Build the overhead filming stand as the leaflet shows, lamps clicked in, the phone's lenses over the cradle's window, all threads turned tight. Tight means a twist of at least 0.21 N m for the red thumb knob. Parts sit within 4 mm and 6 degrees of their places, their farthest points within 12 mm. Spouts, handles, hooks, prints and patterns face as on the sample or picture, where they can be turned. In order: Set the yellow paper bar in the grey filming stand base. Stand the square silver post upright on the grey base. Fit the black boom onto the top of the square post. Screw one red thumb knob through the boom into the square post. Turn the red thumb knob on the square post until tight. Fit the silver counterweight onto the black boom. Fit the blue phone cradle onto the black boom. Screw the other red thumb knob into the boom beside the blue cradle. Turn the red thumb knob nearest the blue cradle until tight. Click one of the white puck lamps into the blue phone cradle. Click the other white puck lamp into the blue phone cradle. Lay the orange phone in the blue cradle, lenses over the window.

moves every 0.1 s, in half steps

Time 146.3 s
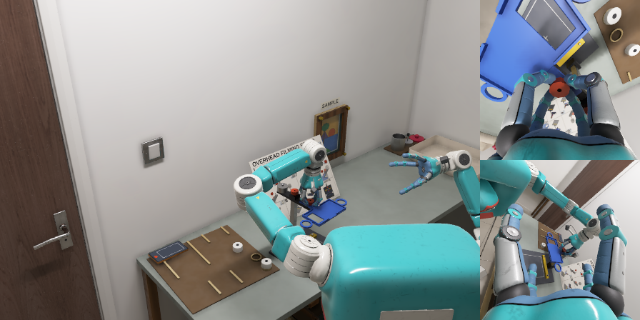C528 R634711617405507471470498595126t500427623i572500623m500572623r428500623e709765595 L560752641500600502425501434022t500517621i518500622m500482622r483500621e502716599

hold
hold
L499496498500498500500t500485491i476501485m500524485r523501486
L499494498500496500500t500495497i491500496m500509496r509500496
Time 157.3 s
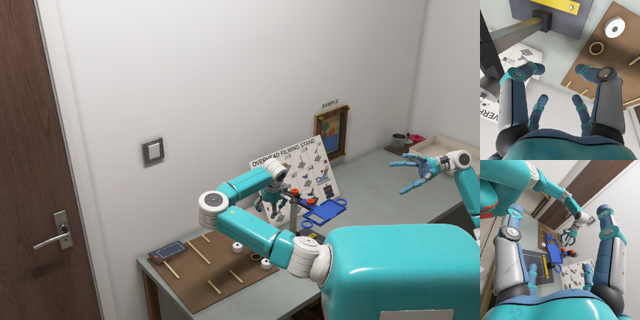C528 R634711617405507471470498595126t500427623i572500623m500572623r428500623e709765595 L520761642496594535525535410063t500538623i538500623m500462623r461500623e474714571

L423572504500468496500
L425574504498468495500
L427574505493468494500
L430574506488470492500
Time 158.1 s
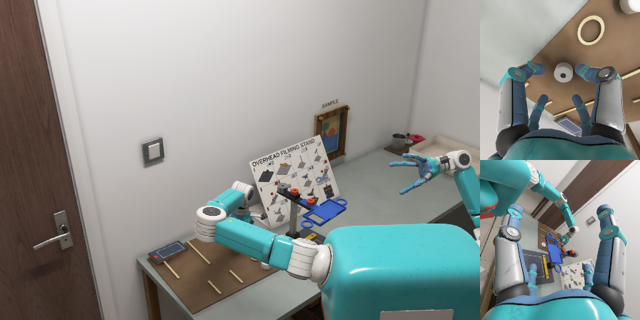C528 R634711617405507471470498596126t500427623i572500623m500572623r428500623e709765595 L493792644497599511564511424063t500538623i538500623m500462623r461500623e471726570

L478538501478484490500
L487528500483488492500
L494514501491494495500
L499504498497498499500
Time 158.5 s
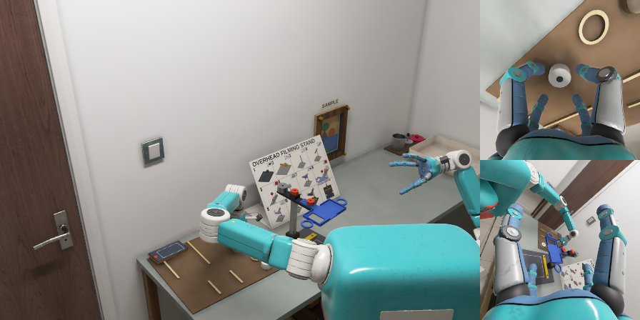C528 R634711617405507471470498596126t500427623i572500623m500572623r428500623e709765595 L490798645502600501570499428063t500538623i538500623m500462623r461500623e474731574

hold
hold
L500496500
L500502500t500495500i495500500m500505500r505500500
L500514500501500502500
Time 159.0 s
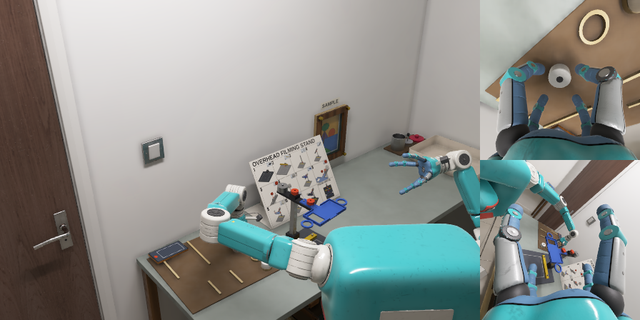C528 R634711617405507471470498595126t500427623i572500623m500572623r428500623e709765595 L491798645501600501570500428062t500537623i538500623m500462623r462500623e474731575

L500522500t500495500i495500500m500505500r505500500
L500522500501500502500t500495500i495500500m500505500r505500500
L499516498t500495500i495500500m500505500r505500500
L499510498t500495500i495500500m500505500r505500500
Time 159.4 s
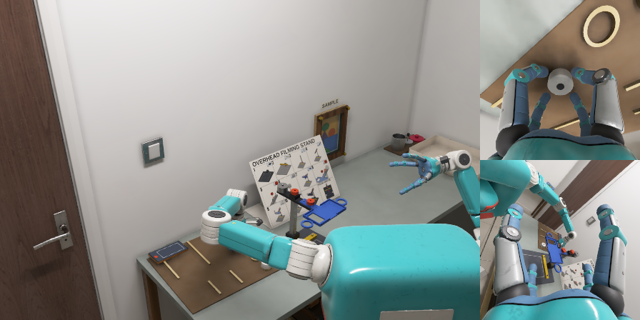C528 R634711617405507471470498595126t500427623i572500623m500572623r428500623e709765595 L490803645500600501570501428050t500532623i532500623m500468623r467500623e475733575

L502504499t500495500i495500500m500505500r505500500
L502500499t500495500i495500500m500505500r505500500
Lt500495500i495500500m500505500r505500500
Lt500495500i495500500m500505500r505500500
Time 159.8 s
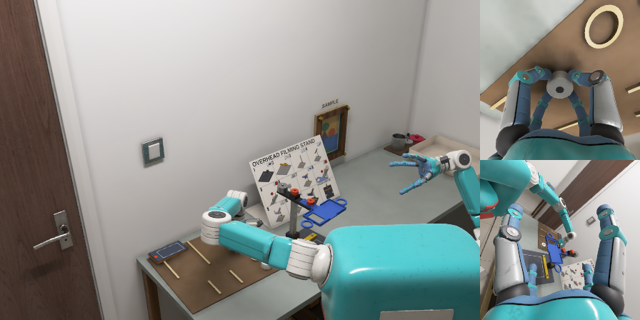C528 R634711617405507471470498595126t500427623i572500623m500572623r428500623e709765595 L491804645500600501570501428038t500525623i526500623m500474623r474500623e475734575

Lt500499500i495500500m500501500r505500500
Lt500499499i498500499m500502499r502500499
Lt500485493i479500490m500522490r521500490
Lt500472484i463500475m500538475r537500475
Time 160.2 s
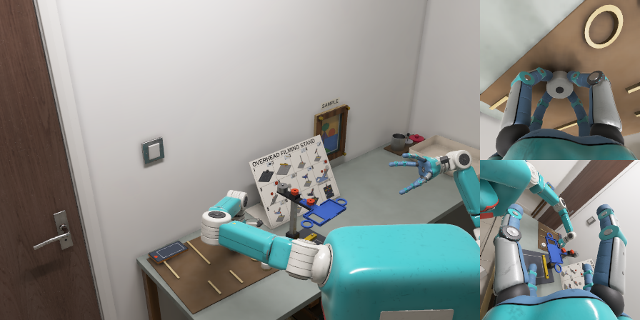C528 R634711617405507471470498595126t500427623i572500623m500572623r428500623e709765595 L491804645500600501570501428035t500523623i524500623m500475623r476500623e475734575

Lt500466476i456500462m500545462r545500462
hold
Lm500544463r543500463
L499486498
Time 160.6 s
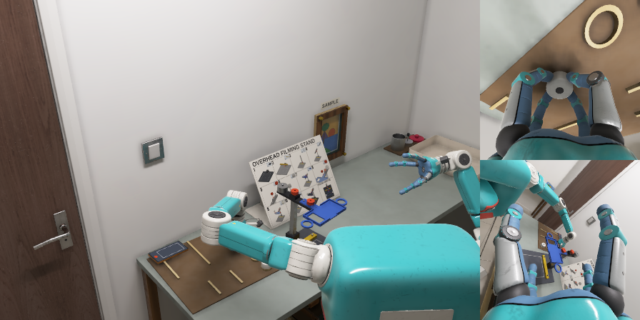C528 R634711617405507471470498595126t500427623i572500623m500572623r428500623e709765595 L491804645500600501570501428032t500522622i522500622m500476622r477500622e475734575

L501466497501500502500
L505450496509496505500
L511448491520490506500
L524446485527486507500
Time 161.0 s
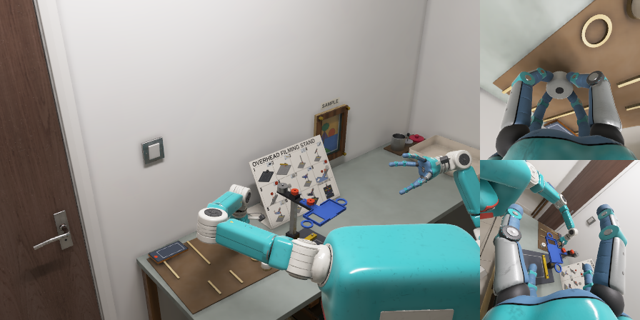C528 R634711617405507471470498595126t500427623i572500623m500572623r428500623e709765595 L492796644497600509572508431032t500522622i522500622m500476622r477500622e472729572

L534442478529484506500
L547434474530482504500
L558428467527480501500
L565428464520480495500
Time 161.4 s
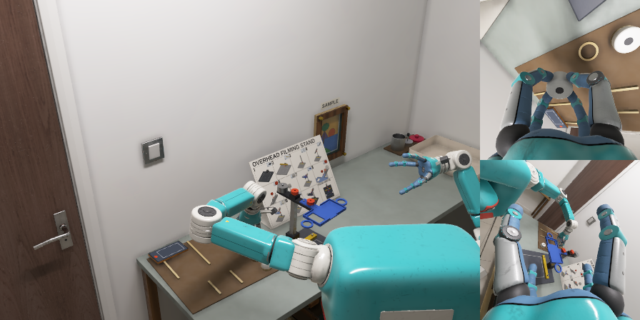C528 R634711617405507470470498595126t500427623i572500623m500572623r428500623e709765595 L503780638490595530581525447032t500522622i522500622m500476622r477500622e468721563

L568428462511480491500
L571428463503478488500
L571430463499478487500
L571430463496480486500e513474518
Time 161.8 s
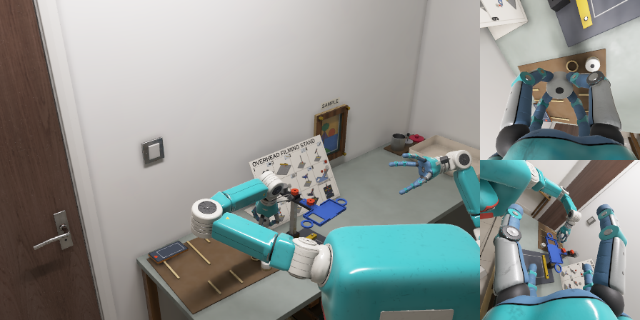C528 R634711617405507471470498595126t500427623i572500623m500572623r428500623e709765595 L519765630494595532590519462032t500522622i522500622m500476622r477500622e469716563

L572432460496480486500
L574434460496480486500
L575436461493478485500
L577440461488478488500
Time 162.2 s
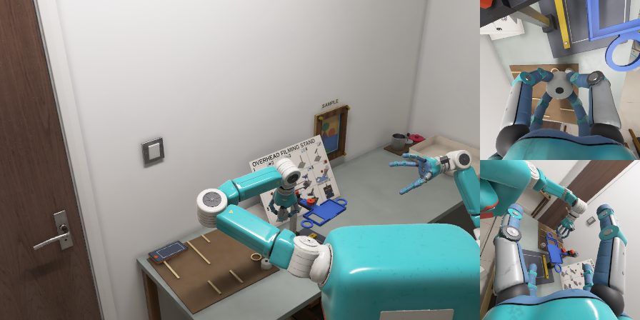C528 R634711617405507471470498595126t500427623i572500623m500572623r428500623e709765595 L535751621499596527597508476032t500522622i522500622m500476622r477500622e473711569

L578450460482478490500
L575468461477476493500
L566486466477476497500e548484553
L549502473480480500500
